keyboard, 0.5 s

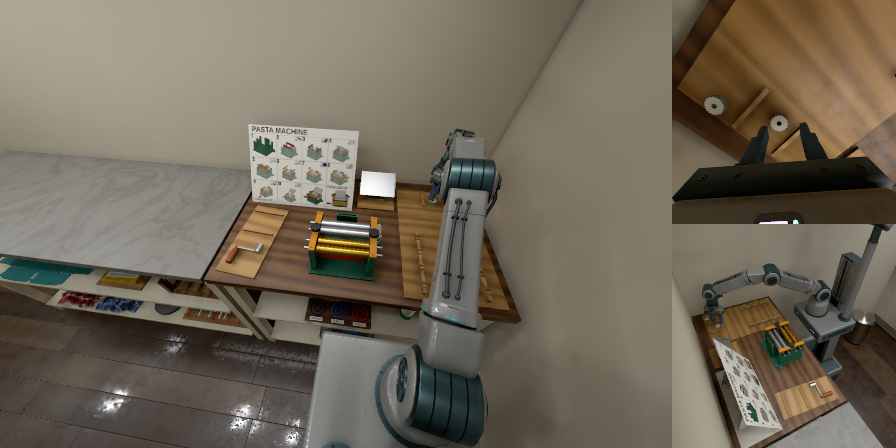R 397 596 676, -3 100 -1, -75 -3 -66, 44. Base. Camera 657, 0 75 66, 100 0 0

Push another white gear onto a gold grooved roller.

> d3 f1 w3 i1 q1 l1
